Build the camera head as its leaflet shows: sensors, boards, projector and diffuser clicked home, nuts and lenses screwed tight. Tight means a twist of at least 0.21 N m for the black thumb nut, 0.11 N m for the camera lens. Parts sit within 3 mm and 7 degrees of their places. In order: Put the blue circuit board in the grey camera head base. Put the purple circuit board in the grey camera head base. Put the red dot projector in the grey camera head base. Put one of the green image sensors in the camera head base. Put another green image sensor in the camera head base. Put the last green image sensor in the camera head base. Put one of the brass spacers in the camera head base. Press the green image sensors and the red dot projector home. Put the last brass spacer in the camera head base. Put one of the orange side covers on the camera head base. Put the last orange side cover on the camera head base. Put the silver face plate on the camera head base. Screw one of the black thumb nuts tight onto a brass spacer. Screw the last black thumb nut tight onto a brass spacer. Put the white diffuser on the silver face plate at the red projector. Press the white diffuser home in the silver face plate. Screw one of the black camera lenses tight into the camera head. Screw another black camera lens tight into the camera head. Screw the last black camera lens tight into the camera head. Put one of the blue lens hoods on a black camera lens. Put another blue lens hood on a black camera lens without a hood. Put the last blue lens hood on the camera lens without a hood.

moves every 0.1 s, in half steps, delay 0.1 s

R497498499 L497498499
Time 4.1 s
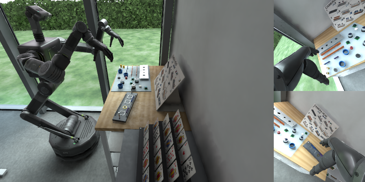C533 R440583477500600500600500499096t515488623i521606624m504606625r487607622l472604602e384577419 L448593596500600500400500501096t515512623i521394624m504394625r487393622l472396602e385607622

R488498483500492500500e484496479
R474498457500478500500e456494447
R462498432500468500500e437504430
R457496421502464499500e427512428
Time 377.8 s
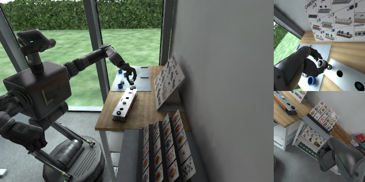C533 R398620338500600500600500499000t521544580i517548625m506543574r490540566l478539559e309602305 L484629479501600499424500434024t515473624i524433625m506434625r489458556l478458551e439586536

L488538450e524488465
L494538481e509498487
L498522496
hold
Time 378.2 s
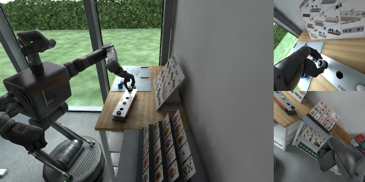C533 R398620338500600500600500499000t521544580i517548625m506543574r490540566l478539559e309602305 L482636470501600499425500434024t515473624i524433625m506434625r489458556l478458551e442584530

hold
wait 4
L497498503
hold
Lt502479494i498513497r500499500
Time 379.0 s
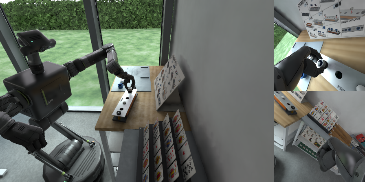C533 R398620338500600500600500499000t521544580i517548625m506543574r490540566l478539559e309602305 L482636470501600498424500435024t515473624i524433625m506434625r489458556l478458551e442584531

hold
hold
hold
hold
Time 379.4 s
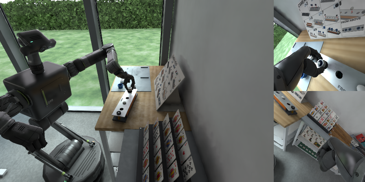C533 R398620338500600500600500499000t521544580i517548625m506543574r490540566l478539559e309602305 L482636470501600498424500435024t515473624i524433626m506434625r490457556l478458551e442584531

hold
L498500501
L498504501501502497500
L498508501
L498508501502500499500
L499506503
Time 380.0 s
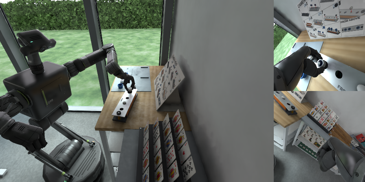C533 R398620338500600500600500499000t521544580i517548625m506543574r490540566l478539559e309602305 L481638470502600499424501435024t515473624i524433626m506434625r490457556l478458551e442585531

L498506501
L498506501
hold
hold
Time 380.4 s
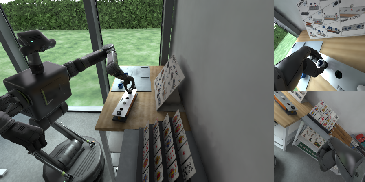C533 R398620338500600500600500499000t521544580i517548625m506543574r490540566l478539559e309602305 L481639470502600500424501435024t514472624i523433626m505434625r490457556l478458551e442585531

hold
L499500498500516500500
L500500500500532500500
L498498501500538500500
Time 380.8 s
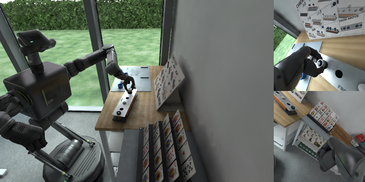C533 R398620338500600500600500499000t521544580i517548625m506543574r490540566l478539559e309602305 L481639470502600499418501443024t514472624i523433626m505434625r490457556l478458551e441586533

L498498501500538500500
L499500498500538500500
L499498498499538498500
L497498499499538498500
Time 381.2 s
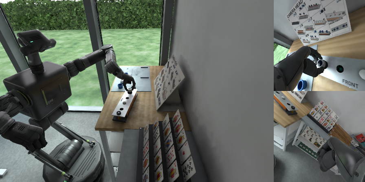C533 R398620338500600500600500499000t521544580i517548625m506543574r490540566l478539559e309602305 L481639471502600499406501466024t514472624i523433626m505434625r490457556l478458551e436588539

L497500499498536501500
L499500498498536501500e476508529
L497498499500538500500
L497498499500538500500
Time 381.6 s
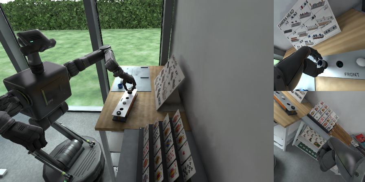C533 R398620338500600500600500499000t521544580i517548625m506543574r490540566l478539559e309602305 L481639471501600498400501491024t514472624i523433626m505434625r490457556l478458551e431591545

L499500498500538500500
L499500498500536500500
L497498499500536500500
L498500501498538501500
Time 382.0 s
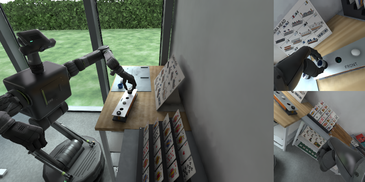C533 R398620338500600500600500499000t521544580i517548625m506543574r490540566l478539559e309602305 L481639471501600498401501516024t514472624i523433626m505434625r490457556l478458551e427593549

L497500499498538501500
L497498499500538500500
L497498499500536500500
L497500499500536500500
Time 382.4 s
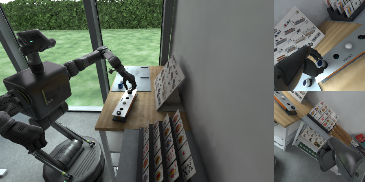C533 R398620338500600500600500499000t521544580i517548625m506543574r490540566l478539559e309602305 L481639471501600498409501541024t514472624i523433626m505434625r490457556l478458551e423595553

L497500499500538500500
L497500499500538500500t505480494i498514496m501510496
L497500499498536501500
L497500499498536501500
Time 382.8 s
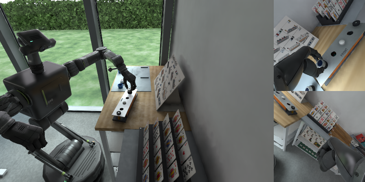C533 R398620338500600500600500499000t521544580i517548625m506543574r490540566l478539559e309602305 L482639471500600498422502563024t514473624i523433626m506434625r490457556l478458551e421597554

L497500499500538500500
L497500499501538502500
L496500500501538502500
L496500500501536502500e507494497
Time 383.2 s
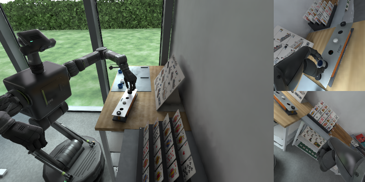C533 R398620338500600500600500499000t521544580i517548625m506543574r490540566l478539559e309602305 L482639471500600498441502581024t515473624i523433626m506434625r490457556l478458551e422597554

L496500500500538500500
L496500500500538500500
L496500500501538502500
L496500500501536502500
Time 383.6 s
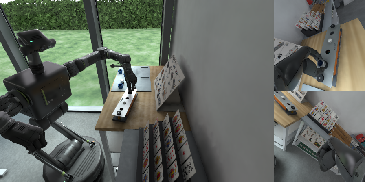C533 R398620338500600500600500499000t521544580i517548625m506543574r490540566l478539559e309602305 L482639471499600498463502593024t515473624i523433626m506434625r490457556l478458551e424596552

L496500500501538502500
L496500500501538502500
L496500500501538502500
L496500500501536502500e518492485
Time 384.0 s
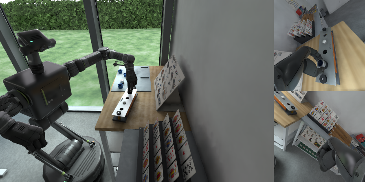C533 R398620338500600500600500499000t521544580i517548625m506543574r490540566l478539559e309602305 L482639471499600498488501599024t515473624i523433626m506434625r490457556l478458551e427596550

L496500500501538502500
L496500500501538502500
L495500502501538502500
L495500502500538500500
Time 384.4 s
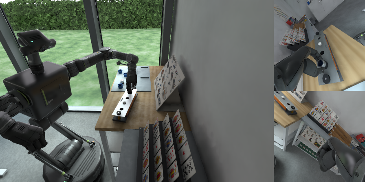C533 R398620338500600500600500499000t521544580i517548625m506543574r490540566l478539559e309602305 L482639471498600499514502599024t515473624i523433626m506434625r490457556l478458551e432595546

L495500502500538500500
L496500502501538502500
L496500502503538501500
L496500502503536501500
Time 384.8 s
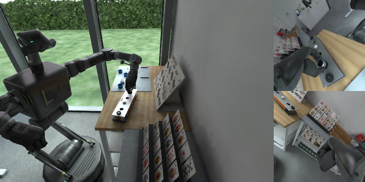C533 R398620338500600500600500499000t521544580i517548625m506543574r490540566l478539559e309602305 L482639471498600499539502592024t515473624i523433626m506434625r490457556l478458551e437595541

L495500502501536502500t502479494e524494471
L495500502501538502500
L497500503501538502500
L497500503500538500500
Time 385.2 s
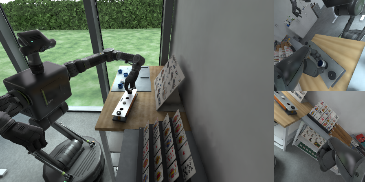C533 R398620338500600500600500499000t521544580i517548625m506543574r490540566l478539559e309602305 L482639471498600500561502579024t514473625i523434626m506434625r490457556l478458551e441595535

L497500503502536499500
L497500503502538499500
L497500503501536502500e519492469
L497500503501538502500
